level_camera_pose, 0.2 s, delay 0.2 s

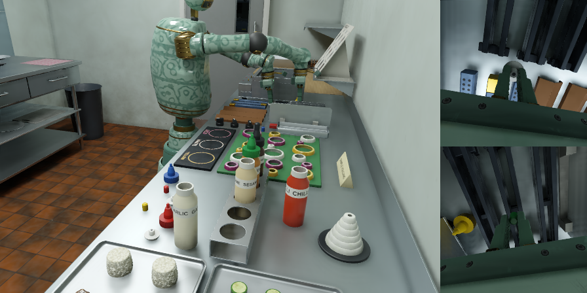R 419 424 1634, 8 100 -2, -25 0 -97, 15. L 283 455 1699, 19 98 -6, -25 -2 -97, 13. Base. Camera 1387, 1 39 92, 100 -2 0
R605606659508600498475500403015 L571614675519598494475498403013 B500500500

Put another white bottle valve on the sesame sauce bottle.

R605583658508600498475500403007 L558599676518598494474499403009
